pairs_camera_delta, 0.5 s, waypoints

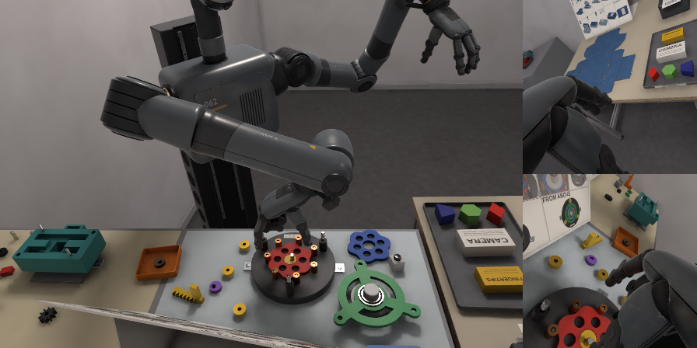R 43 137 756, 12 83 54, -98 3 17, 58, tips 17 -5 124, 28 95 126, 6 44 75, -13 40 67. L 481 -291 958, 12 80 58, -53 -45 72, 96, tips 17 13 122, 29 -106 123, 6 -107 125, -18 -107 121. Base. Camera 663, -12 -80 -58

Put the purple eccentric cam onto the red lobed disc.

R: position x=-91 y=+17 z=-7 rotation rx=+4.0 ry=+15.6 rz=+10.4 grip=-31 thumb thumb_x=+0 thumb_y=+22 thumb_z=-17 index index_x=-2 index_y=-21 index_z=-17 middle middle_x=+0 middle_y=+0 middle_z=+1 ring ring_x=+0 ring_y=-1 ring_z=+0 | L: position x=-1 y=+0 z=+0 rotation rx=+0.0 ry=+0.0 rz=-0.1 | base forward=+0 left=+0 turn_left=+0.0
